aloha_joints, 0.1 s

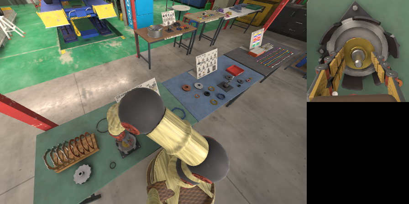R joints -48 6 43 107 -3 24 -99, 322 321 83, 2 -1 -100, 50 87 0, 57. Torso joints 309. Base. Camera 46 177 930, 57 -16 -81, -27 -96 0
[-0.846, 0.097, 0.743, 1.870, -0.050, 0.420, -1.726, 0.44, 0.309, 0.000, 0.000, 0.000]

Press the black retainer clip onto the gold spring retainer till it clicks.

[-0.848, 0.051, 0.710, 1.889, -0.045, 0.478, -1.730, 0.44, 0.309, 0.000, 0.000, 0.000]
